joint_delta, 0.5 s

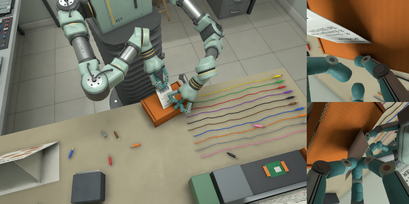R joints 79 14 -95 134 95 -139 164, 425 -13 169, 61 4 -79, 79 5 62, 0, tips 0 -9 144, 5 1 144, -4 1 145. L joints 54 22 -56 88 107 -95 9, 515 6 88, -5 -56 -83, -34 79 -51, 10, tips 0 1 148, 16 -10 108, -16 -9 108. Torso joints 402. Base. Camera 875 -270 944, -45 20 -87, 51 86 -7

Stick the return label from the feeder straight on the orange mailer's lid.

R521498496501508516500540t500526482i466482465m534482465 L518467507397508491438517t500525508i500500500m500500500 B500500500
